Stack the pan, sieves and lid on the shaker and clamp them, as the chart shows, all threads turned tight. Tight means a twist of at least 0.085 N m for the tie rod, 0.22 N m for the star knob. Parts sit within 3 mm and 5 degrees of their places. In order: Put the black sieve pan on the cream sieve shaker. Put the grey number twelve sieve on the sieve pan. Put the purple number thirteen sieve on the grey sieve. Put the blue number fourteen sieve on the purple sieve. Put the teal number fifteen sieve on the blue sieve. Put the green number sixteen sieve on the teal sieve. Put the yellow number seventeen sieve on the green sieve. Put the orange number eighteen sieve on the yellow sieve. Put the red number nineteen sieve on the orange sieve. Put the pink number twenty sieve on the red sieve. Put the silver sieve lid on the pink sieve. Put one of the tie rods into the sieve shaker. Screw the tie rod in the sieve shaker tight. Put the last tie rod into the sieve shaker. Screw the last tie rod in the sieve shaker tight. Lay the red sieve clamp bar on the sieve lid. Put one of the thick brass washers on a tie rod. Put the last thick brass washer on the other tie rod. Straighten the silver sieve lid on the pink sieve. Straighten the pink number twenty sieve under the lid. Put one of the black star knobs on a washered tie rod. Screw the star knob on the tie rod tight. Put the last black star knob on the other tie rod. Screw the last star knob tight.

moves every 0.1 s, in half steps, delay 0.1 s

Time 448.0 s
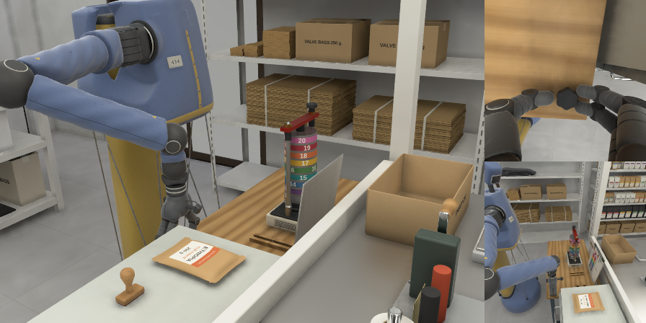C521 R442691587501600500444500417033t500471659i515526660m485526660e350555561

Rt500503500i500495500m500495500
Rt500498500i500495500m500500499
Rt500501498i500499499m500498498
Rt500506497i500497498m500495498
Rt500509496i500496497m500494497
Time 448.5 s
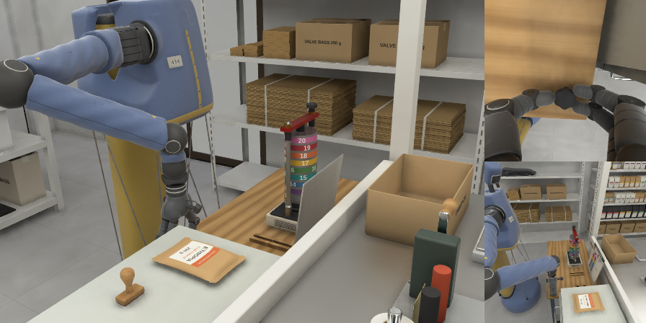C521 R442691587501600500444500417028t500472659i515521660m485523660e350555561

Rt500507497m500494498
Rt500507498i500494498m500493498
hold
Rt500508498i500493498
Rt500508497
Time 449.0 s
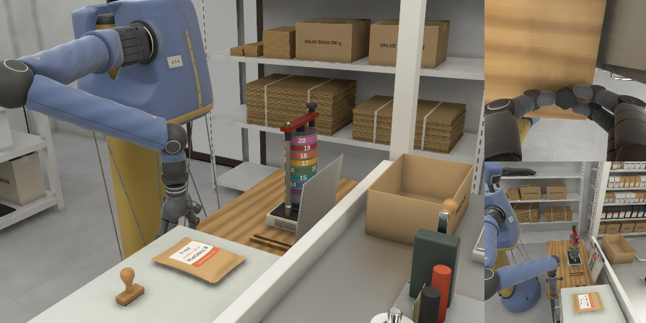C521 R442691587501600500444500417025t500474658i515521660m485522660e350555561

Ri500493497m500492497
Rt500508496
R500494502
R500478502t500509496
R500456502
R502424504500498500500i500492496
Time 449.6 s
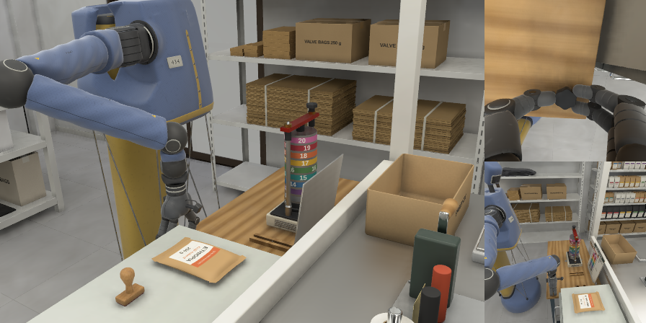C521 R443690587501600500444500417025t500474658i515521660m485522660e349555561

R510398506500496502500t500510496m500491496
R526388510500492502500i500491496
R546388514500486502500
R566398522500480502500t500510495
R582410526500476502500e586454482
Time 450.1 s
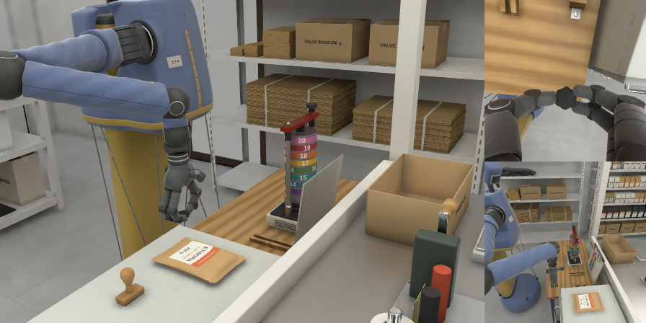C521 R448664588501600500449501414024t500475658i515521660m485522660e348549562

R588414530500472502500e592450482
R590412530500472502500e590448486
R588414530500472500500e592448494
R588416530500472500500e588448498
R588414528500472500500e586448502
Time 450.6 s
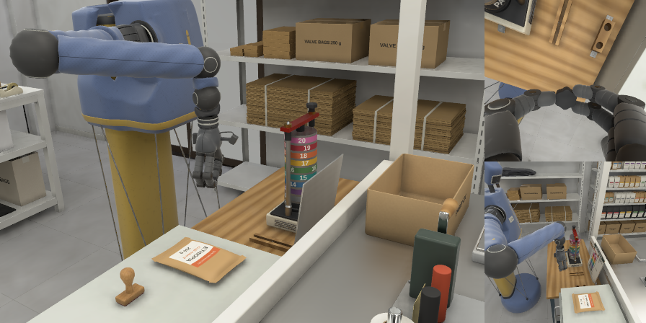C521 R471641595500600500472500404024t500475658i515521660m485522660e373535558

R586416528500472500500e582448506
R588416530500472500500
R588414530500472500500
R586416530500474500500e582442522
R586416530500474500500e576430528
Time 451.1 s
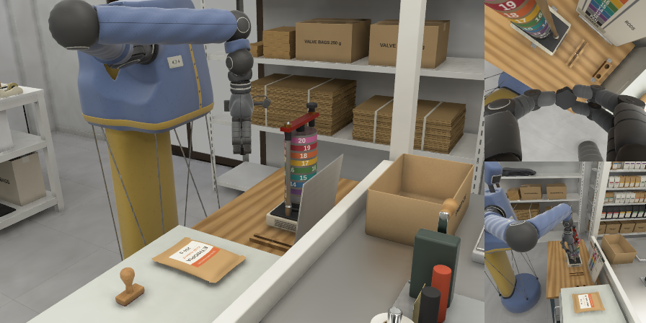C521 R495618603500600500499500400024t500475658i515521660m485522660e398519560

R584418530500474500500e570408540
R578424528500474500500e560390552
R560440522500480498500e542404550
R538460514500488498500e524434536
R516480506e510470518
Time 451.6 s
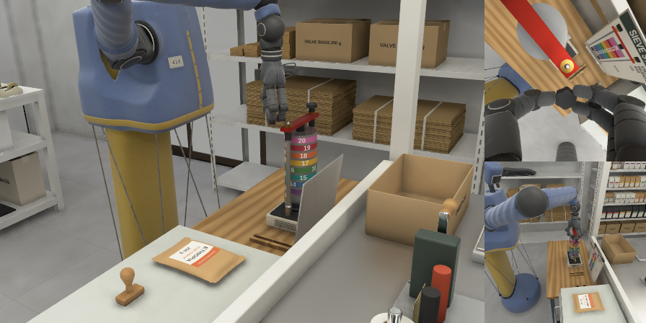C521 R517599610500600500522500402024t500475658i515521660m485522660e417493572

hold
hold
hold
hold
hold
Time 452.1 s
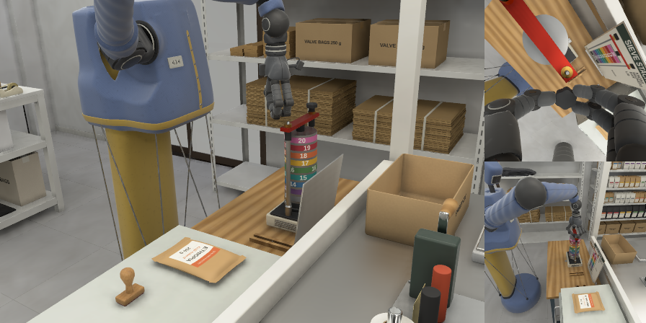C521 R519597610500600500524500403024t500475658i515521660m485522660e418489575

hold
R498498504
hold
hold
hold
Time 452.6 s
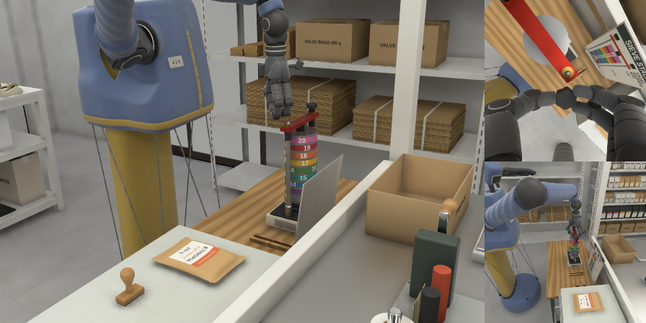C521 R519597610500600500524500403024t500475658i515521660m485522660e418489575

R520500508e520486512
R538504512e540472526
R542506514e542482522
R532510510e530500510
R514512504e516510500
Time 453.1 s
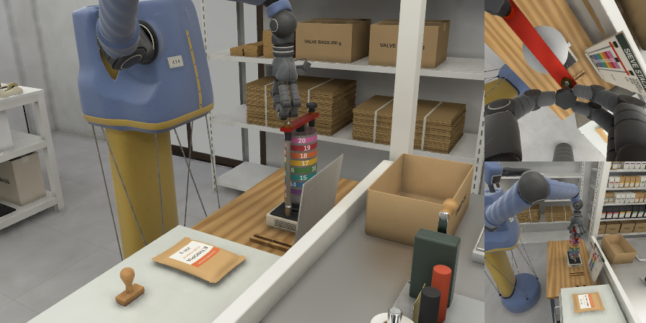C521 R525598612500600500524500403024t500475658i515521660m485522660e425485579

R502514502500506500500
R498508502500538498500
R500500504498574498500
R500500504498594500500
R498500502500598500500e502522490
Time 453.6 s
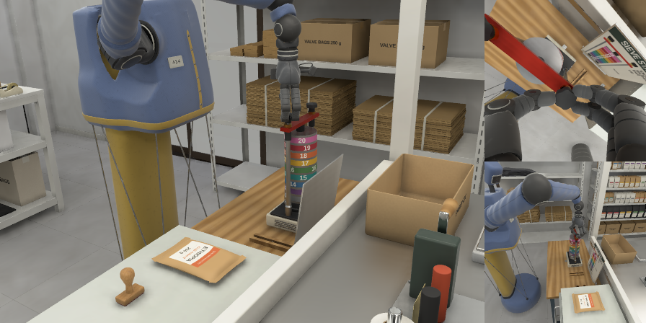C521 R527600612500600500496500400024t500475658i515521659m485521660e427488578

R498500502500596500500
R496500504500596500500
R496500504498596500500e498520488
R496500506498596500500
R496500506498596500500
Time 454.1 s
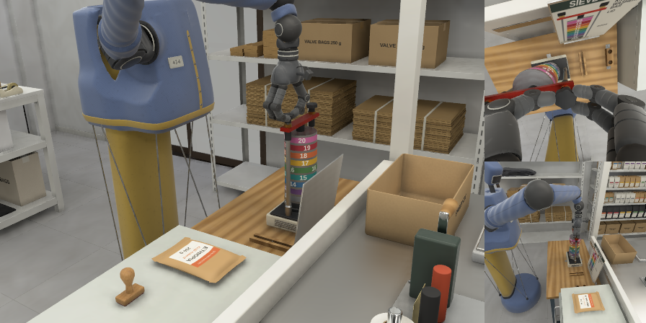C521 R527601612500600500419500441024t500474658i515521659m485521659e427492576

R498500506500594498500e500520490
R498500506500592498500
R498500506498590500500e504506498
R500500506498588500500e504486508
R500500506498588500500e500492504
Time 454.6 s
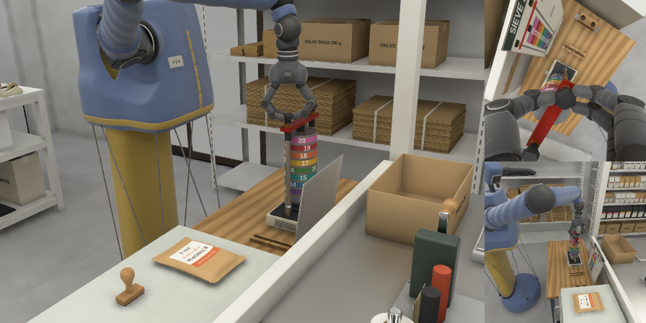C521 R528601611500600500403500525024t500474658i515520659m485521659e427495574

R498500504500590500500
R498500504500592500500e500518492
R498500504498594500500
R498500506498592500500e500496502
R498500506498590500500e498486506
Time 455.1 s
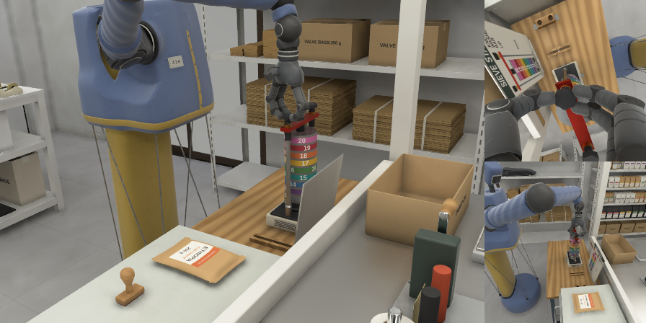C521 R527601611500600500455500589024t500474658i515520659m485521659e428496574

R498500506498590500500e500498500
R498500506500592500500
R498500504500594498500e498520490
R498500504498594500500
R498500506498590500500e502492504
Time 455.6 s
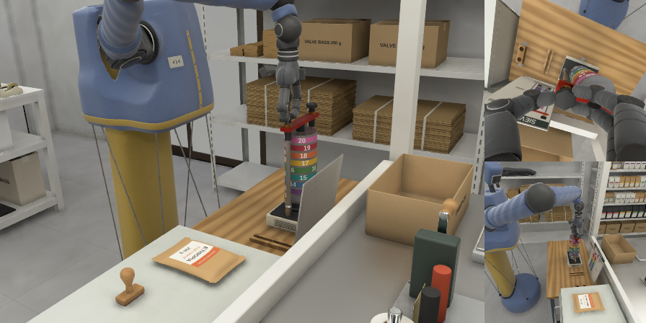C521 R527601611500600500539500592024t500474658i515520659m485521659e427495574

R500500506498590500500e498484506
R498500506498592500500
R498500504500594500500e498516492
R498500504500592500500
R498500504498590500500
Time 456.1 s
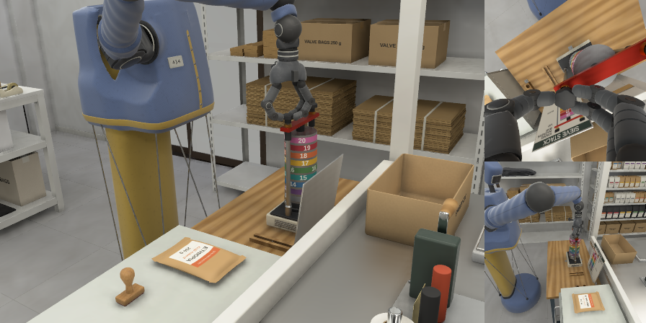C521 R527601611500600500595500530024t500474658i515520659m485521659e427495575

R498500504498588500500e500494502
R498500504498588500500e498480508
R498500506498588500500
R498496504500570498500e498506498
R498492504500540498500e494492504
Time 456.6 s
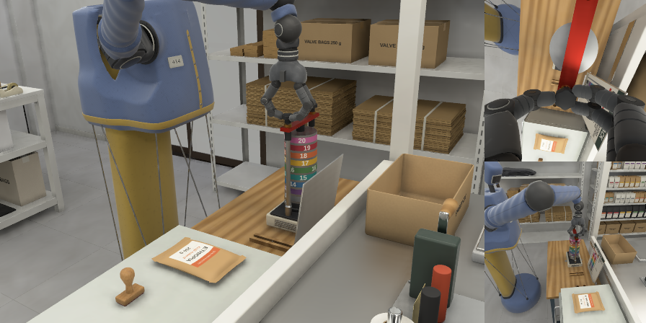C521 R527601612500600499586500449024t500474658i515520659m485521659e428494575

R498492504500518500500e498488506
hold
R500492504
hold
Rt500510497m500492497
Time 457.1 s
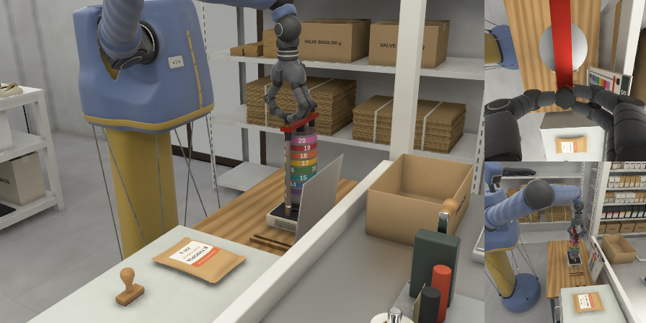C521 R527601612500600500575500434024t500474658i515521660m485521660e427492576

R498494504t500505498i500496498m500496498
R498496504t500500499i500499500m500499500e500492504
Rt500498500i500501500m500501500e500488506
R500498504t500497500i500503500m500503500
Rt500496499i500504499m500504499
Rt500495499i500508499m500507499
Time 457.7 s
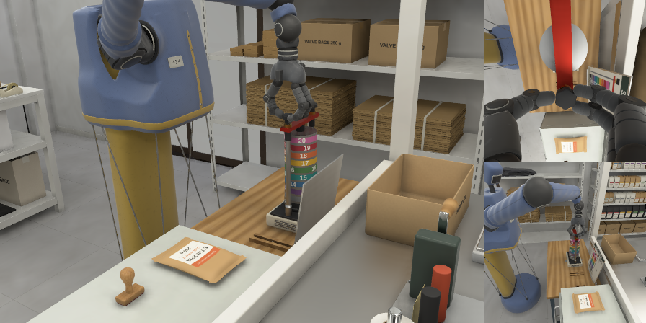C521 R527600612500600500575500434028t500472659i515523660m485523661e427490577

R498498502500478500500t500497500i500507500m500507500e498486508
R498498502500444500500i500504500m500504500
R498496504500420500500t500501500e498482510
R498496504500412500500t500501500
R500496502500408500500e500484508
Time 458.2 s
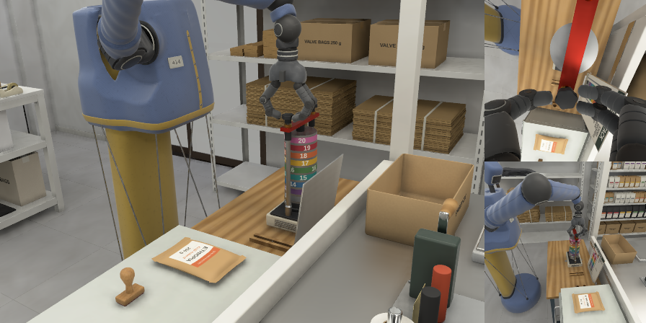C521 R527601612500600500594500465039t500468658i515530660m485530660e427486579

R498498502500406500500
R498498502500410500500
R500498502500412500500
R500496502500410500500
R500496504500406502500
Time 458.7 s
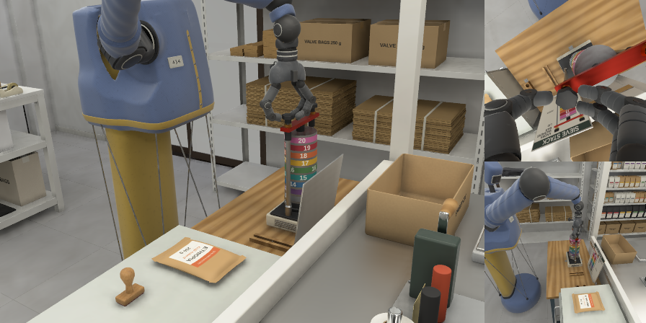C521 R527601611500600500588500548039t500469658i515530660m485530660e426482581

R500496504500404502500e504488510
R500498504500404500500
R500498502500406500500e502482512
R500496502500406500500
R502496504500406500500e504482514
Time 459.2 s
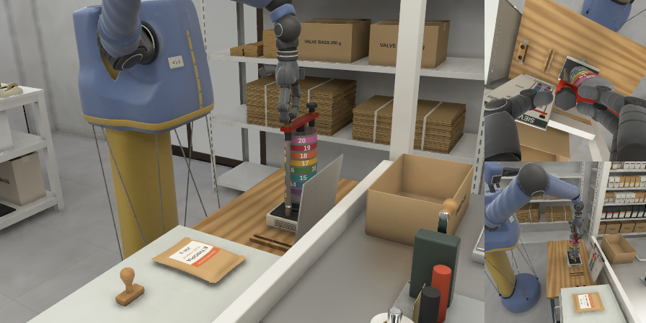C521 R527601611500600500517500598039t500469658i515530660m485530660e427478584

R500498504500406500500
R502496504500404500500e504482514
R500498504500404500500
R500496504500402500500e506480516
R500496504500402500500
